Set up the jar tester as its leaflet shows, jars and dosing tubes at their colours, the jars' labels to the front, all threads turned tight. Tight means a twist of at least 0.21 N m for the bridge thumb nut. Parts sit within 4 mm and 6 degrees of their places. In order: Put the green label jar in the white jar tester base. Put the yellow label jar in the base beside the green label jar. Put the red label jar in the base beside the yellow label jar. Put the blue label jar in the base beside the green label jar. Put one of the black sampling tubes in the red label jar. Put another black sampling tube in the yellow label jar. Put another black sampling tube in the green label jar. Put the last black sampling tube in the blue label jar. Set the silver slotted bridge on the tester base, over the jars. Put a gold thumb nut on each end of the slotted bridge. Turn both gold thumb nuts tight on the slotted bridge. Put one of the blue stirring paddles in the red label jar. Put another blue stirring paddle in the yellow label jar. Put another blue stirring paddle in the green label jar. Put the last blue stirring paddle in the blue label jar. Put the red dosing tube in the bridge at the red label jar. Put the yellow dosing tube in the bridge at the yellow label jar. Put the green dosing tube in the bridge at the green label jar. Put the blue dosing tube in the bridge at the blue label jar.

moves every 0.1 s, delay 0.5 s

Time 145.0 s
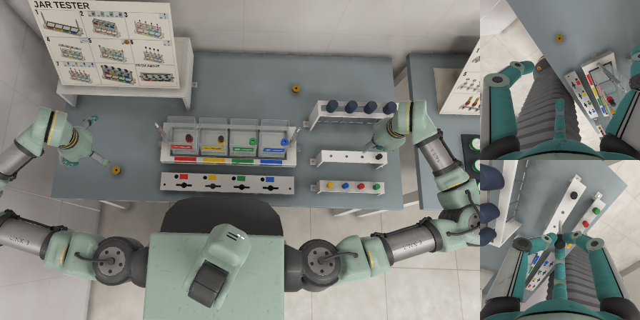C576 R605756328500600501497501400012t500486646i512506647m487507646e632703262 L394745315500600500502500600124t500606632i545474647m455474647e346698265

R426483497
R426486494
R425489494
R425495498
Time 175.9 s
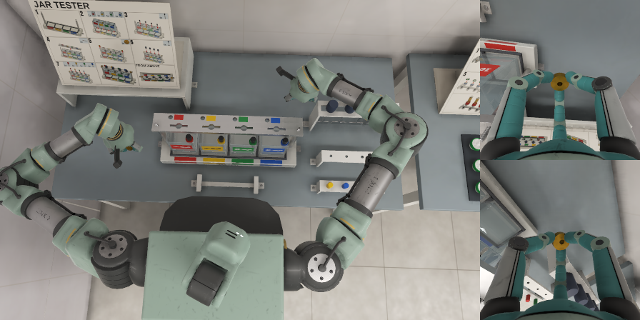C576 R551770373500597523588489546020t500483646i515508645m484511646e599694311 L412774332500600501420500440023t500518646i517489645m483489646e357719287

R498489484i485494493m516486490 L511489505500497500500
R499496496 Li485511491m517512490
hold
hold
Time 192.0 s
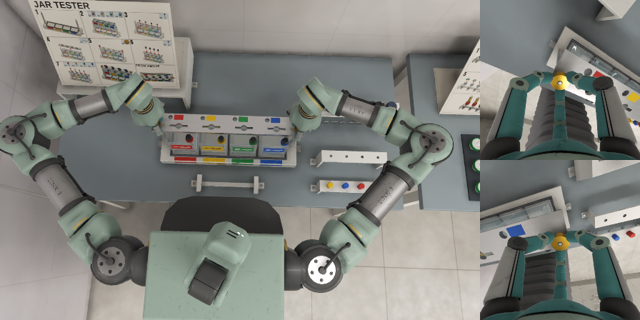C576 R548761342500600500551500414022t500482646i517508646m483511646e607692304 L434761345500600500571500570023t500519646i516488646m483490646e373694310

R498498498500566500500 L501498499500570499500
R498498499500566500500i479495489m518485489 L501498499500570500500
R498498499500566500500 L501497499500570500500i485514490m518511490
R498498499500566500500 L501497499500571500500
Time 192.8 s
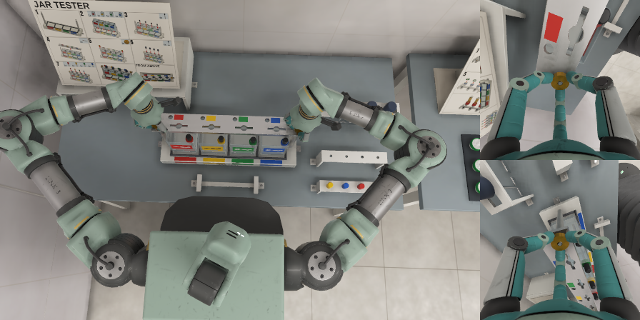C576 R549761341500600500414500448022t500481646i516509646m483511646e608700304 L434761345500600500564500423023t500519646i515488646m483491646e374687310

R499498500501542500500 L500497498500506500500t500487494i488512492m516509491
R499497500501521500500 Lt500489495i491511494m513508493
R499497500500505500500
Li490511494
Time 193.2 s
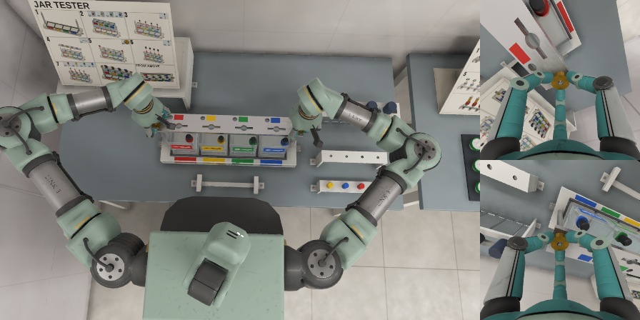C576 R548761341500600500404500529022t500481646i516509646m482510646e608706304 L434761345500600500482500402023t500519646i516489646m483491646e376683310

hold
Rt500511495i486495493m515490492 Lt500491496i491508495m510507495
R500497500501496500500t500504499i495499498m505496498 L500497498500496500500t500497499i497503499m504502499
R500497500501488500500t500499500i501500500m499500500 L501497498500489500500t500501500i501500500m499500500
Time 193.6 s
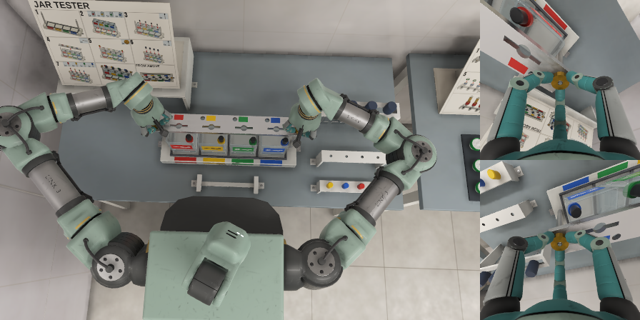C576 R548761341500600500437500577022t500481646i515509646m482510647e607709304 L434761345500600500463500407023t500520646i516489646m483491646e376682310

R500497500501469500500t500498500i502501500m498501500 L500497498500470500500t500502500i502499500m498499500
R500497500500449500500t500497500i503502500m498502500 L500497499500451500500t500503499i503498499m497499499
R500498500500436500500t500497499i503502500m497502500 L500498499500438500500t500504499i503498499m497499499
R500498499500432500500t500497499i504502500m497502500 L500499499500434500500t500503500i503498500
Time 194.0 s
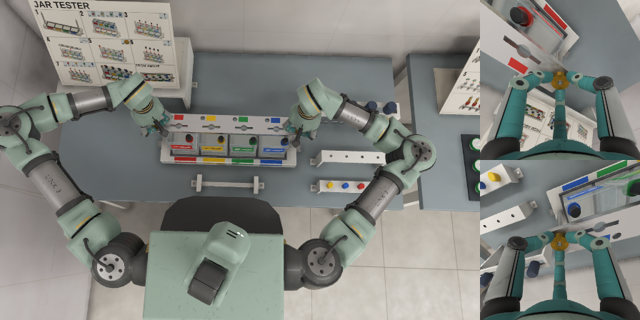C576 R548761341500600500436500577023t500481647i516509646m481510647e607709304 L434761345500600500464500407024t500520646i516489647m483490647e376682310

R500499499500432500500m499501500 L500500499500433500500
R500499499500432500500t500498500i503501500 L500500499500433500500i502500500
R500499499500433500500 L500499499501433500500t500501500
R500498499500433500500 L500499499501433500500
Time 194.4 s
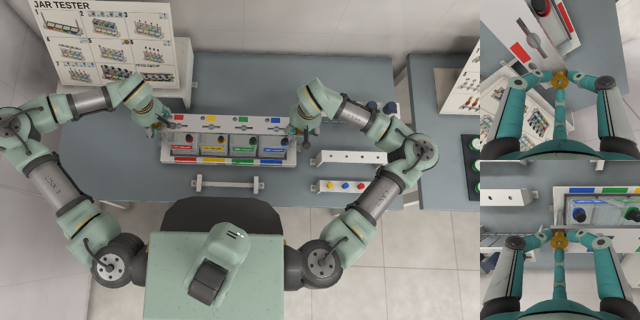C576 R548760341500600500406500534030t500477647i519511646m479511647e607705304 L434760345500600500515500401030t500523646i519487646m480489646e375684310

R500498498500432500500 L500498498500433500500m499499500
R500499498500432500500 L500499499500433500500
R500499499500432500500 L500499499500433500500
R499498499500432500500 L500499499500433500500
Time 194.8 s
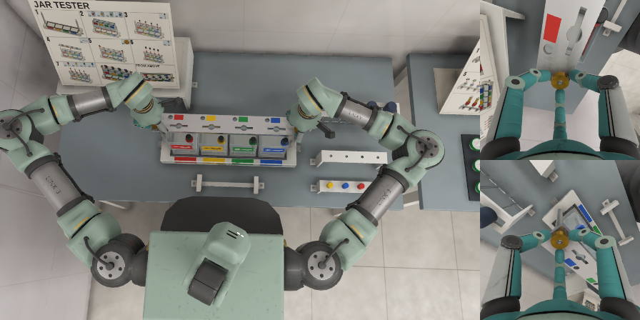C576 R548760342500600500413500451035t500474646i522512646m478513647e608700304 L434760345500600500584500445034t500525646i522487646m478488646e374688310

R500498499500432500500 L500499498500433500500
R500499499500432500500 L499499499500433500500
R500499499500433500500 L500499499500434500500
R500499499500433500500e496486502 L500499499500434500500
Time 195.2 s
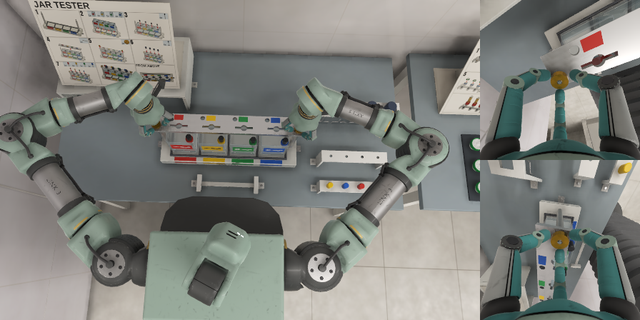C576 R548760341500600500480500402036t500474646i522512646m478513647e607695304 L434760345500600500596500526036t500526646i522487646m477487646e374693310

R500498499500432500500 L500498499500433500500
R500498499500432500500 L500498498500433500500
R500499498500432500500 L500499498500433500500
R500499499500432500500 L501499498500433500500
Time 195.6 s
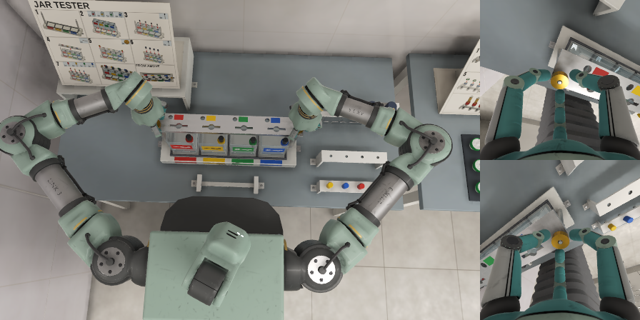C576 R548760341500600500561500420036t500474646i522512646m478513647e607691304 L434760345500600500544500590036t500526646i522487646m477487646e373697310

R500499499500432500500 L501499499500433500500
R500498499500432500500 L501499499500433500500
R500499499500433500500 L500499499500434500500
R500498499500433500500 L500499499500433500500
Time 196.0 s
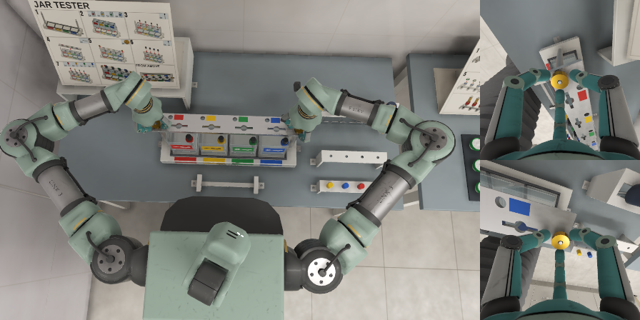C576 R548760342500600500599500483036t500474646i522512646m478513647e606687304 L434760345500600500473500596036t500526646i522487646m477487646e373701310

R500499498500432500500 L500499499500433500500
R500498499500432500500 L500499499500433500500
R500499498499432500500 L500499499500434500500
R500499499500436500500 L500499499500437500500
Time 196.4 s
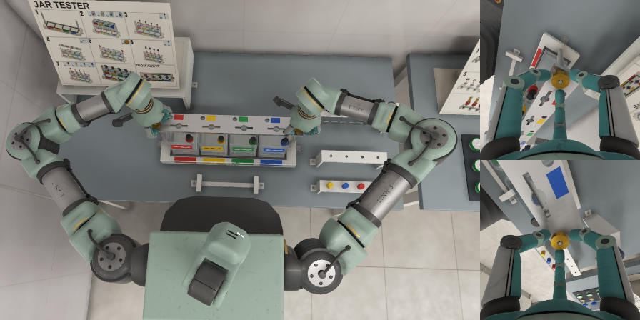C576 R548760342500600501570500571036t500474646i522512646m478513647e605682304 L434760345500600500406500534036t500526646i522487646m477487646e373708310

R500499499500456500500 L500499499500457500500
R500499499500479500500 L500499499500479500500
L500498499
hold
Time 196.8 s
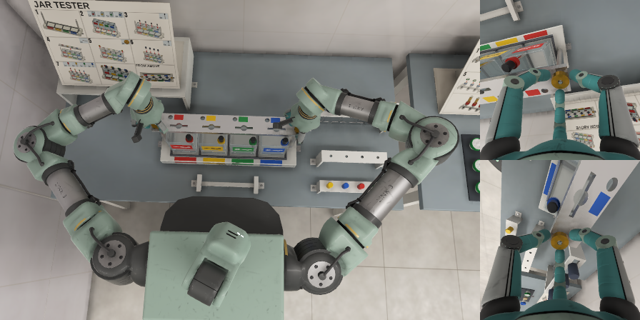C576 R548760341500600501503499600036t500474646i522512646m478513647e604680304 L434760345500600500408500461036t500526646i522487646m477487646e374712310

R500498499500500500500
hold
hold
R500499499500501500500t500503500i497499500m505498499 L500499499500501500500t500497500i498502500m503502500
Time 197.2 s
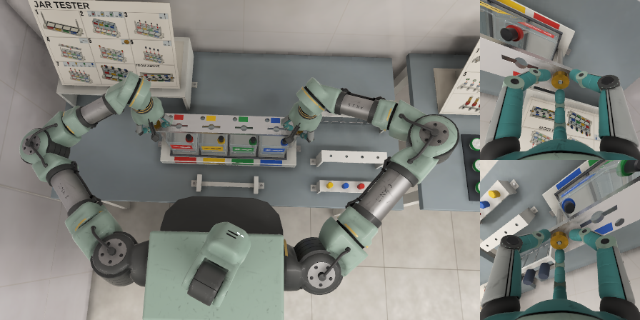C576 R548760341500600500455500589036t500474646i522512646m478513647e604678304 L434760345500600500437500422036t500526646i522487646m477487646e375717310

R500499499500502500500t500504500 L500499499500502500500t500496500i497502500
R500500498500505500500i497498501m505497500 L500499499500504500500m503502500
R500499498500508500500t500504500i497498500m504498500 L500499499500507500500t500496500i497502500m504502500
R500499498500513500500t500504500i496498500m499500500 L500499499500513500500t500501500i497502500m504502500
R500500499500520500500i495498500 L500499499500521500500i497502500
R500500499500536500500t500499500i496498500 L500499499500538500500i497502500m499500500
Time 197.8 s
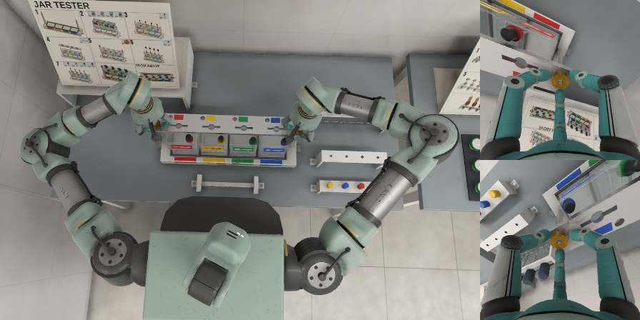C576 R548760342500600500456500590031t500476646i521512646m481511646e603678305 L434760345500600500436500423032t500524646i521488646m479488646e375717310

R500500499501552500500t500503498i496498498m506495497e499505502 L500499498500555500500t500497499i498501499m503501499
R500499499500562500500t500509496i490495494m514492494 L500499498500566500500t500492498i493505496m509504496
R500499499500565500500t500513495i486493492m516491493 L500499498500569500500t500488496i487509493m515508493
R500498499500566500500t500514494i484493491m516490492 L499499499500570500500t500486494i484512490m517510490
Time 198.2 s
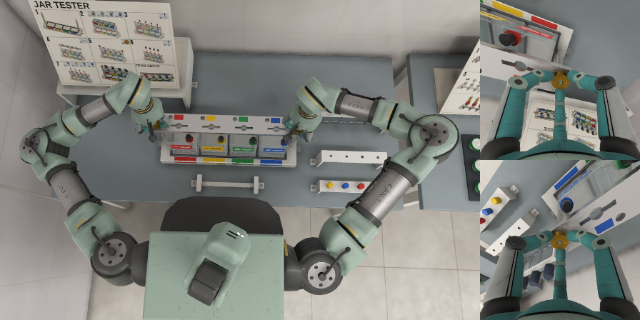C576 R548760341500600500470500595027t500479647i518510647m481512647e604679304 L434760345500600500425500434027t500523646i518490646m482490647e375715310

R500498499500566500500t500514494i481493491m516488491 L499499499500570500500i483512490m517510490
R500498499500566500500t500514493i480493490m517487490 L499498499500570500500
R500498499500567500500 L499498499501570500500
R500498499500567499500i480494489 L499498499501570500500
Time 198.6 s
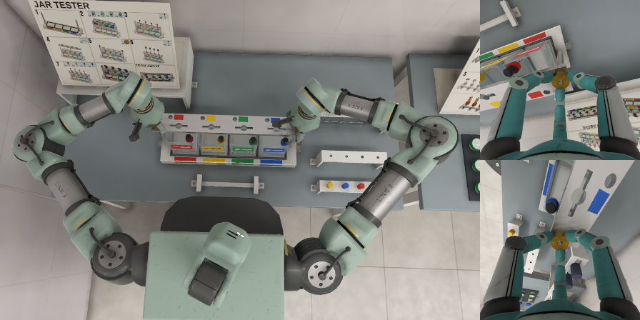C576 R548761341500600500539500592023t500480646i518508646m483511646e604681304 L434761345500600500400500502024t500521646i516489646m484491646e374710310

R500498498500566499500 L500498499500570500500
R499498498500566500500 L500498500500570500500
R499498498501566500500i480494490m516486490 L500498500500571500500
R499498498500566500500 L500498500501571500500
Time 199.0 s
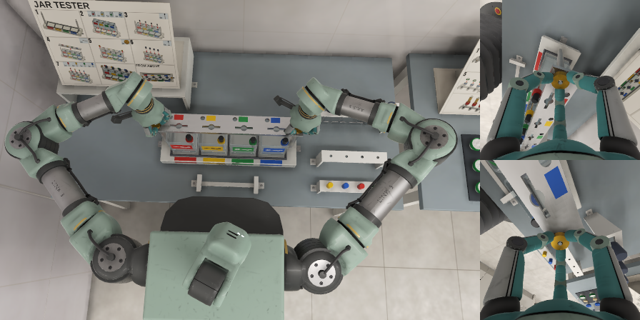C576 R548761342499600500594501533022t500481646i517507646m484511646e606684304 L434761345500600500438500579023t500520646i515489646m484491645e373704310

R499498498500566500500 L500498500501571500500
R499498498500566500500 L501498500500570500500
R499498498500566500500 L501498500500570500500
R499498498500566500500t500514494i479495490m516485490 L501498500500570500500
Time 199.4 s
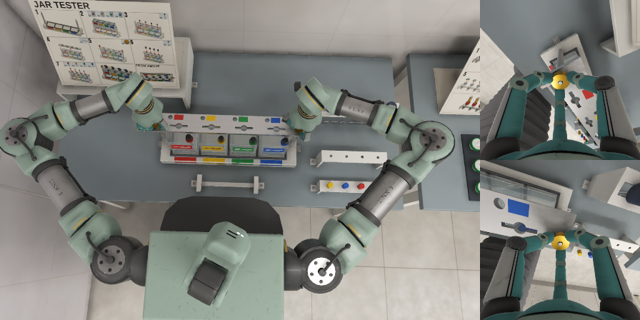C576 R548761342500600500588500452022t500481646i517508646m484511646e607689304 L434761345500600500522500598023t500520646i515489646m484490646e373698310

R498498498500566500500e499511502 L501498499500571499500
R498499498500566500500 L501499499500571500500
R498499498500566500500 L501499499500571500500
R498499499500566500500 L501499499500570500500t500487494i485513490
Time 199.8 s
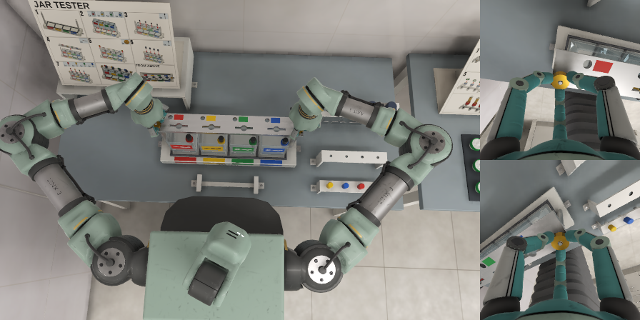C576 R548761342500600500534500406022t500481646i517508646m483511646e607692304 L434761345499600500584501554023t500520645i515489646m484490646e373695310

R498499499500566500500 L501499499500570500500
R498499499500566500500 L501499499500571500500
R498499499500565500500 L501499498500571500500
R498499500500565500500 L501499498500571500500
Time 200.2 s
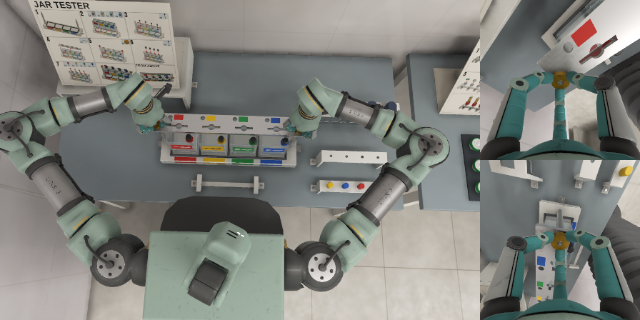C576 R548761341500600500444500417023t500481646i517508646m483510646e608697304 L434761345499600500591501459023t500520645i515488646m484490646e374689310

R498499500500566500500e496512503 L501499498500566500500
R499499500500566500500 L501499498500546500500
R499499500500562500500
R499499500500543500500 L500499498499506500500
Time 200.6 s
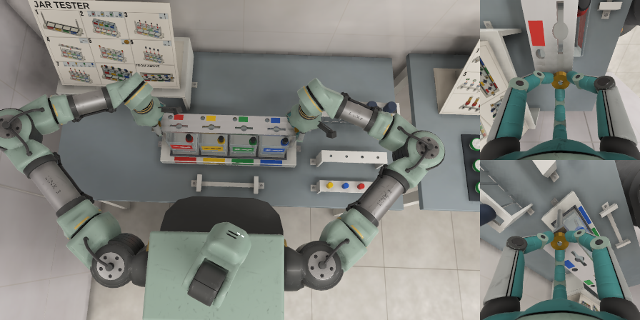C576 R548761341500600500401500486022t500481646i516508646m482510646e608703304 L434761345500600501526501403022t500520645i515489645m484491646e375685310

hold
hold
hold
R500498500501496500500t500511495i486496493m514490493 L500498498500496500500t500490496i489510494m512508494
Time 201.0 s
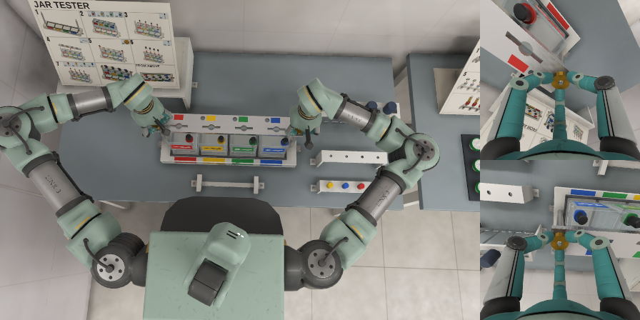C576 R548761341500600500422500563022t500480646i516508646m482509646e607707304 L434761345500600501465501406022t500520646i515489645m484491646e376682310

R500498500501489500500t500504498i495499498m505496498 L500498498500489500500t500497499i496503498m504503498
R500498500501469500500t500499500i501500500m499500500 L500498498500470500500t500501500i501500500m499500500
R500498499500449500500t500498500i502501500m498501500 L500498498500450500500t500502500i501499500m498499500
R500498499500436500500t500498500i503501500m498502500 L500498498500437500500t500503500i502498500m497499500
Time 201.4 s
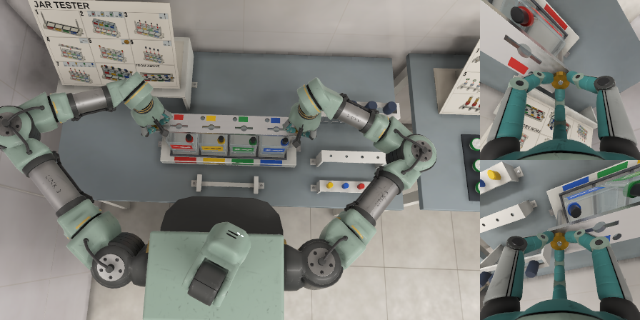C576 R548761341500600500435500576022t500480646i516508646m482509646e607709304 L434761345500600500464500407022t500520646i515489645m484491646e376682310

R500499499500432500500t500497500i503502500m497503500 L500499498500433500500
R500499499500432500500 L500499498500433500500
R500499499500432500500m499501500 L500499499501433500500t500500499
R500498499500433500500i502501500m500501500 L500499499500433500500i501500500m499500500
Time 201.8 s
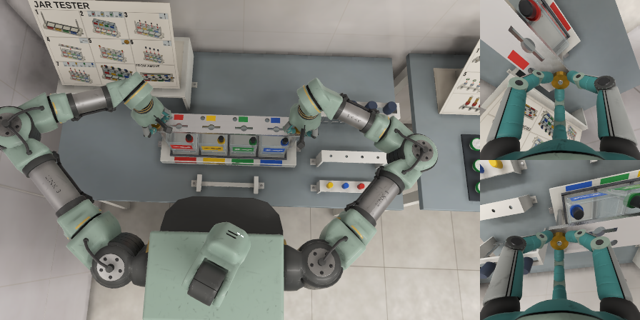C576 R548761341500600500414500552027t500478647i518509646m480509647e607706304 L434761345500600500495500400026t500522646i517488646m483488646e375684310

R500499499500433500500i502502500m500501500 L500499499500433500500t500499500e501508502
R500499499500432500500t500499500 L500499499500433500500t500501501i502500500m499499500
R500499499500432500500 L500498499501434500500i502500500m498499500
R500498499500432500500 L500498499501434500500t500502501i502500500
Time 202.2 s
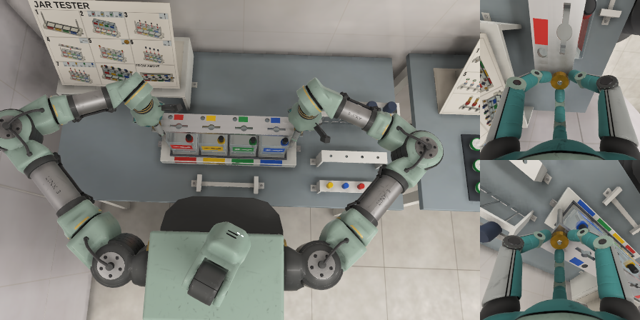C576 R548761341500600500402500480033t500475647i520511646m478512647e608702304 L434761345500600500563500423030t500524646i518487646m481488646e375686310

R500498498500433500500 L500499499500433500500i502500500
R500499498500433500500 L500499499500433500500
R500499499500433500500 L500499499500433500500
R500498499500432500500 L500499498500433500500
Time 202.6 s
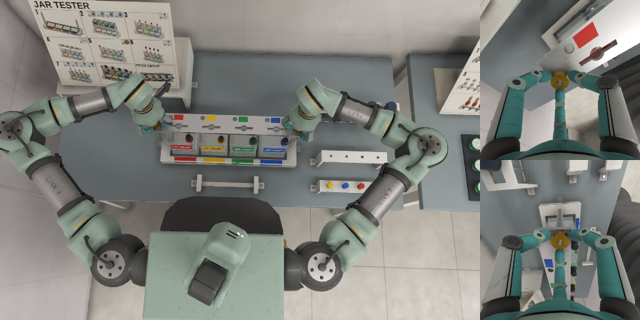C576 R548761342500600500451500413035t500474647i522513646m478513647e607697304 L434761345500600500600500496032t500524646i520487646m480488646e374690310

R500498499500432500500 L500499499500433500500
R500499499500432500500 L500499499500433500500
R500499499500433500500e497487501 L500499499500433500500
R500499499500433500500 L500499499500433500500
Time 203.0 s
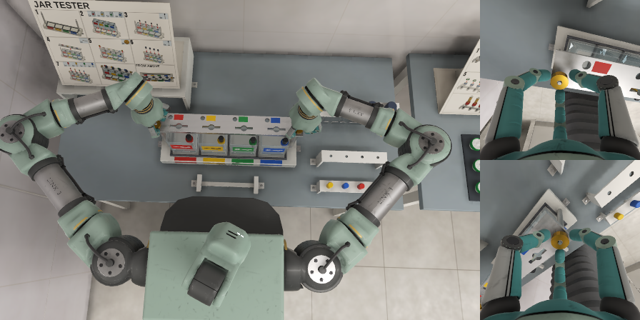C576 R548761341500600500543500410036t500474647i522513646m478513647e607692304 L434761345500600500562500579035t500525647i522487646m478487646e373695310

R499498499500433500500 L500499499500434500500
R499499498500432500500 L500499499500434500500
R500498499500432500500 L500498499500433500500
R501499498500432500500 L500498498500433500500
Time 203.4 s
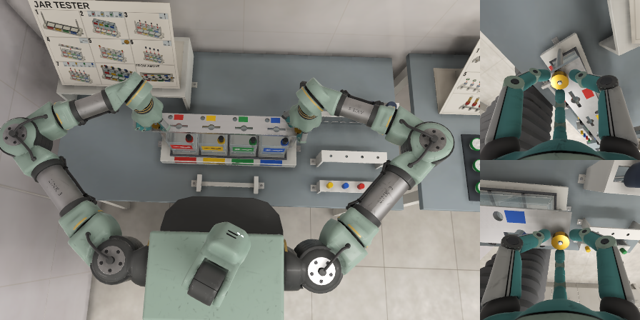C576 R548761341500600500596500473036t500474647i522513646m478513647e606687304 L434761345500600500482500598035t500525647i522487646m478487646e373700310

R500498499500433500500 L500499499500433500500
R500499499500433500500 L500499498500434500500
R500499499500432500500 L500499499500433500500
R500499499500432500500 L500499499500433500500
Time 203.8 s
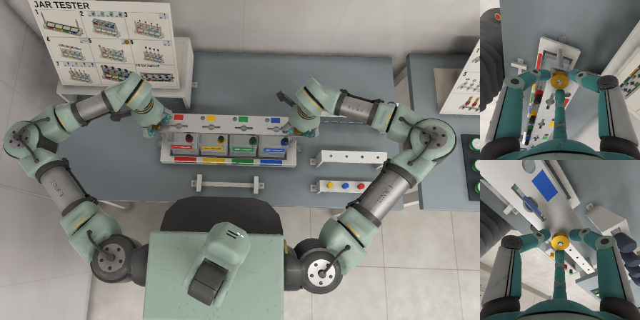C576 R548761341500600501589500545036t500474647i522513646m478513647e605684305 L434761345500600500421500561035t500525647i522487646m478487646e373704310

R500499499500436500500 L500499499500437500500
R500498499500456500500 L500499499500457500500
L501499499500479500500
hold
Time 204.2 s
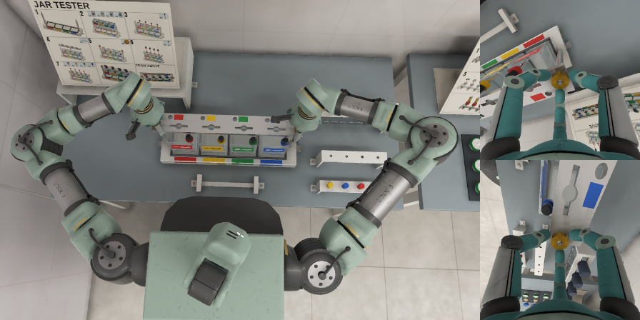C576 R548761341500600501514499599036t500474647i522513646m478513647e604680304 L434761345500600500404500471035t500525647i522487646m478487646e374711310

hold
hold
Rt500505500i497498500m504498500 L499499499500502500500t500496500i497502500m503502500
R500499499500502500500i496498500m505498500 L499499499500503500500t500495500
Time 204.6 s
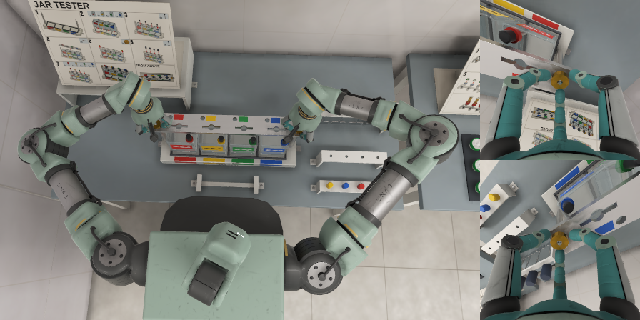C576 R548761342499600501456499590036t500474647i522513646m478513647e604678304 L434761345500600500437500422035t500525647i522487646m478487646e375716310

R500500498500505500500t500505500m505498500 L499499499501505500500t500495500i497502500m503502500
R500500498500508500500t500505500i496498500m505497500 L500499499501507500500t500495500i497502500m504502500
R500500498500513500500t500501500i496498500m501499500 L501499499500512500500t500500499i497502501
R500499499500520500500i496498500 L501499499500520500500t500501499i497502500m500499500
R499500499500536500500t500504498i497498498m505496497 L501499499500538500500t500497499i499501499m501500499
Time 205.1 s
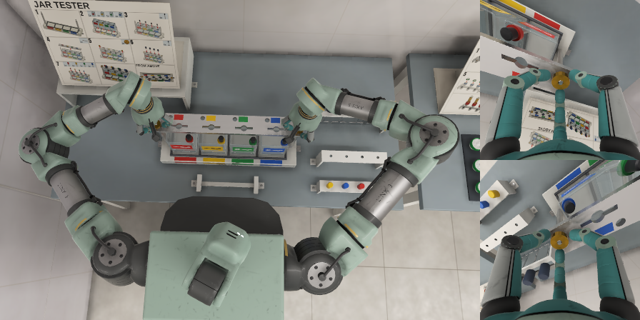C576 R548761342500600500456499590032t500476647i521512646m479512647e604678304 L434761345500600500437500423032t500524647i521487646m479488646e375716310

R500500499500552500500t500511496i491495495m513491494e498505503 L500499498500555500500t500491497i493504496m508504496
R500500499500562500500t500514494i487493493m516489492 L499499498500567500500t500486495i488508493m514508493
R500499499500565500500i487493493m516489492 L499499499500570500500t500489496i491508495m511507495
R499499499500566500500t500514494i485492492m517488491 L500499499500571500500t500488495i490509494m512508494
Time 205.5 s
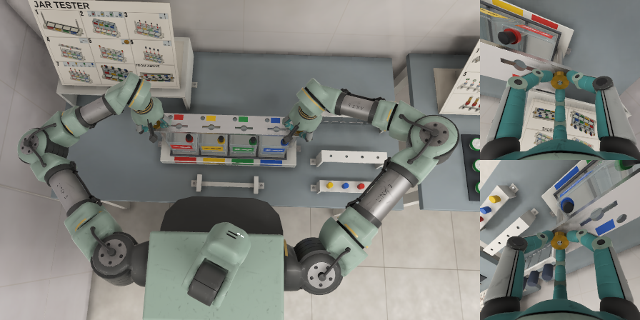C576 R548761341500600500464499593026t500479647i518510647m482512648e604678304 L434761345500600500430500428027t500521647i518489647m481490647e375715310

R499499499500566500500t500515493i483491491m518487489 L500499499500570500500t500487494i488511493m513509493
R499499499500566500500t500516492i482491490m519486488 L500499499500571500500t500485494i486512492m515510492
R499499499500566500500i482490490 L500499499500571500500t500484493i484513491m516511491
R499499499500566500500 L500499499501571500500
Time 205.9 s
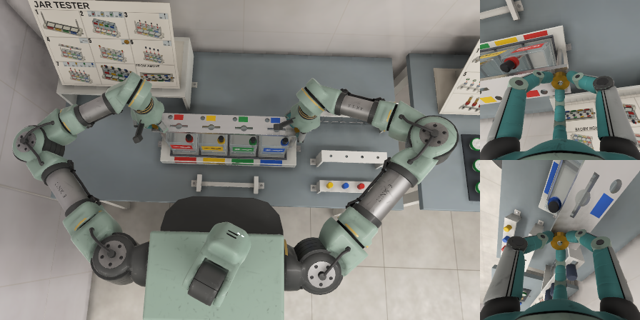C576 R548761341500600500520500598024t500480647i517509646m483511647e604680305 L434761345500600500402500480024t500520646i516489646m483490646e374711310

R500499499501566500500 L500499499500570500500i484513490
R500499499501566500500 L500499499500570500500
R499499499500566500500 L500499500500571500500
R499499499500566500500 L500499500500571500500
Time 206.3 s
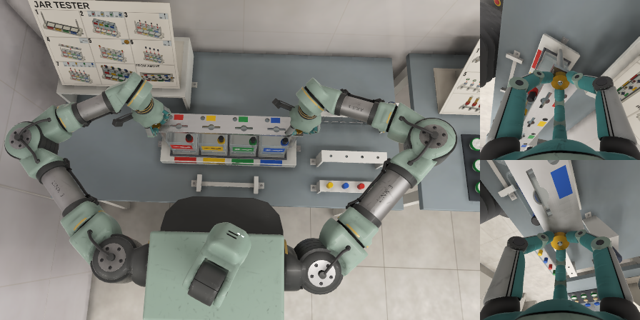C576 R548761341500600500591500543023t500481646i516510646m483512647e605684305 L434761345500600500431500572023t500520646i516489646m484490645e373703310

R499499499500567500500 L500499499500571500500
R499499499500567500500t500515493m518485489 L500499499500571500500i485513490m515513491
R499499499500566500500 L500499499500571500500
R499499499500566500500e500509501 L500499499500571500500
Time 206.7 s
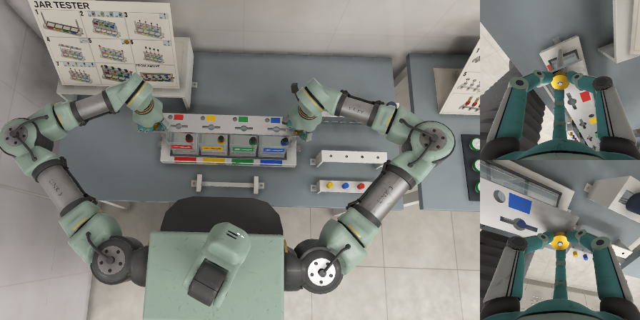C576 R548761341500600500592500462023t500481646i517510646m483512647e607689304 L434761345500600500512500599022t500519647i516489646m484490645e373698310

R499499498500566500500 L501499499500570500500
R499500498500566500500 L501499499500570500500
R499500499500566500500 L501499499500571500500
R499500499500566500500 L501499499500571500500
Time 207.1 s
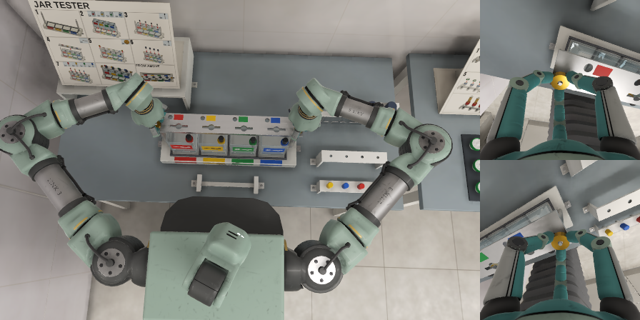C576 R548761342500600500533500406023t500481646i517510646m484512646e607693304 L434761345500600500585500553022t500519646i516489646m484490645e373693310

R499500499500566500500i481492490m517485490 L501500499500571500500i486514491
R499500499500566500500 L501500499500571500500
R499500499500566500500 L500500498500571500500
R499500499500566500500 L500499498500571501500
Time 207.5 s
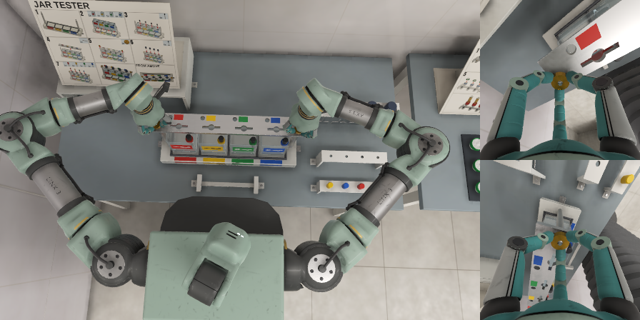C576 R548761341500600500462500407023t500481646i517509646m484511646e608696304 L434761345500600501598500478023t500519646i516489646m484490646e374690310

R499500499500566500500 L500500498500566501500
R499500499500566500500 L500500498500546500500i486515491
R499500498500562500500
R499500498500543500500 L500499499500506500500
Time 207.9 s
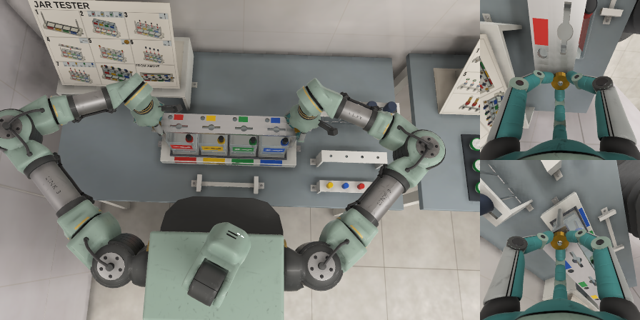C576 R548761341500600500406500466023t500480646i517509646m483510647e608701304 L434761345500600500544500410022t500519647i516489646m484490646e375686310

hold
hold
Ri484490491m519486488
Lt500486494i489513493m512511493
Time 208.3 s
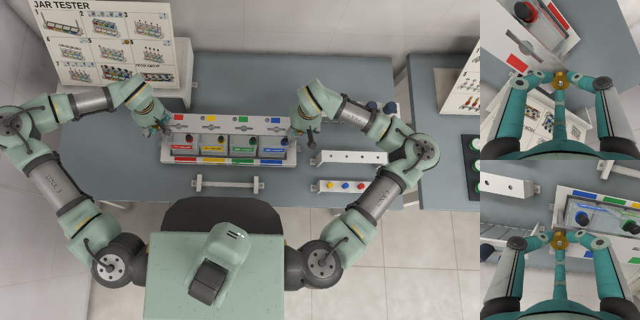C576 R548761342500600501417500555023t500480646i516509646m483510647e607708304 L434761345500600500463500407022t500519647i516490646m484490646e376682310

Rt500512495i487493494m515490492 L500500498500499500500t500491496i493507496m507507496
R499499499500496500500t500504498i495498498m505496498 L500499498500496500500t500497499i498503499m502502499
R499499499500488500500t500499500i500501500m499500500 L500499498500489500500t500501500i501500500m499500500
R500499499500468500500t500498500i502501500m498501500 L500499498500470500500t500502500i502499500m498499500
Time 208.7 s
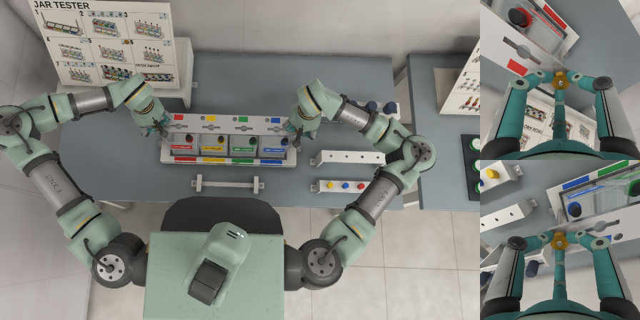C576 R548761341500600501435500576023t500480646i515510646m482510647e607709304 L434761345500600500461500408022t500520647i516490646m484490646e376682311

R500499499500448500500t500497500i503502500m498502500 L500499498500450500500t500503500i502499500m497499500
R501499499500434500500t500497500i504502500m497503500 L500499499500436500500t500504500i503498500m497499500
R500499499500430500500t500496500i505502500 L500498499500432500500
R500499498500429500500i504501500 L500498499501432500500
R500498499500429500500t500499500 L499499499501432500500i502499500m498500500
